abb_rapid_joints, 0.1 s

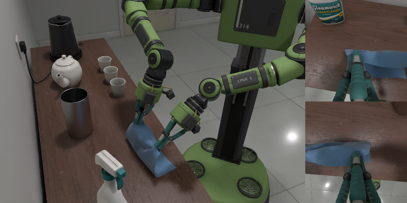R joints 98 48 -120 99 -112 67 -114, 544 -295 113, 29 -22 -93, -15 -97 19, 4. L joints 77 -6 -105 60 41 -34 91, 625 -185 115, 62 -47 -63, -26 -88 39, 3. Torso joints 762. Camera 1203 31 719, -75 -31 -58, -39 92 1
T_ROB_R: MoveAbsJ [98.3,47.7,-119.6,99.4,-111.6,66.8,-113.9], vmax, fine, tool0;
T_ROB_R: g_MoveTo 3.7;
T_ROB_L: MoveAbsJ [77.5,-5.6,-105.0,60.2,40.5,-34.4,90.9], vmax, fine, tool0;
T_ROB_L: g_MoveTo 3.0;
Set_torso [762.3];

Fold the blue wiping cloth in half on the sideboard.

T_ROB_R: MoveAbsJ [93.7,46.1,-120.3,93.8,-113.8,62.2,-114.8], vmax, fine, tool0;
T_ROB_R: g_MoveTo 1.6;
T_ROB_L: MoveAbsJ [72.3,-11.0,-106.1,47.3,39.8,-27.7,87.9], vmax, fine, tool0;
T_ROB_L: g_MoveTo 2.2;
